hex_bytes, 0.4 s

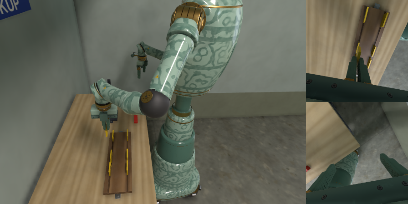R -57 628 1275, 0 100 0, 28 0 96, 110. L -192 593 618, -1 100 0, 99 1 11, 5. Base. Camera 1574, 3 58 82, 100 -5 0

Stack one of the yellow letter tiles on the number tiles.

800800800800800800000C067CB5B1800800800FFF800800800
